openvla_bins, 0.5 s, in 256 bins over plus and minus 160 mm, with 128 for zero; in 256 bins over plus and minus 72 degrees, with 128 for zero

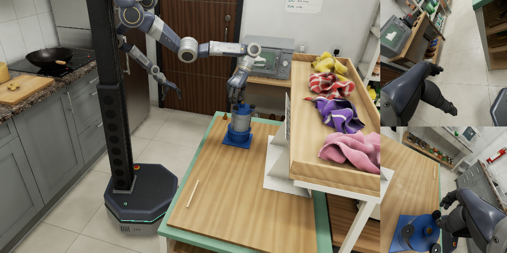R 223 -125 1320, -1 85 53, -66 39 -64, 33, tips 15 23 124, 23 70 125, 6 70 125, -10 40 65, -21 39 59. L -130 -196 1924, -2 85 53, -97 12 -23, 96, tips 15 12 123, 21 -106 124, 4 -106 125, -13 -107 122, -28 -104 102. Base. Camera 1655, 2 -85 -53

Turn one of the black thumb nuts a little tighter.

138 121 126 129 101 111 87 128 128 128 128 128 128 128 128 128 128 128 128 128 128 128 128 128 128 128 128 128 255 128 128 128 128 128 128 128 128 128 128 128 128 128 128 128 128 128 128
